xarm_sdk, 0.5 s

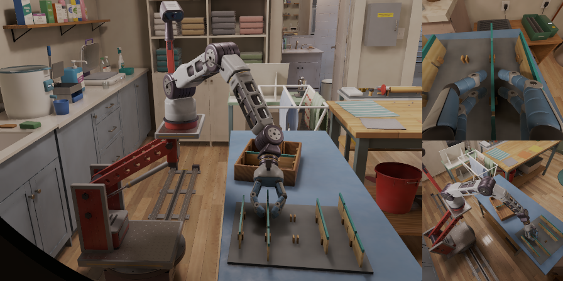R 623 -754 51, -5 -76 -65, -100 7 0, 19, tips 18 -17 147, 18 18 146, -18 18 146, -18 -17 147. Base. Camera 535 -1729 620, -8 94 -33, 100 7 -2
arm.set_servo_cartesian([622.8, -754.4, 51.0, -179.9, -49.7, -94.0])
arm.set_gripper_position(126)
arm.move_thumb(18.3, -17.1, 146.7)
arm.move_index(18.4, 17.6, 146.4)
arm.move_middle(-18.4, 17.7, 146.1)
arm.move_ring(-18.4, -17.2, 146.7)
base.move(0.0, 0.0, 0.0)

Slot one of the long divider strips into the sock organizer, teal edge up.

arm.set_servo_cartesian([623.0, -754.8, 47.0, -179.9, -49.7, -94.0])
arm.set_gripper_position(11)
arm.move_thumb(18.3, -7.1, 146.7)
arm.move_index(18.4, 9.3, 146.4)
arm.move_middle(-18.4, 10.0, 146.2)
arm.move_ring(-18.4, -7.6, 146.7)
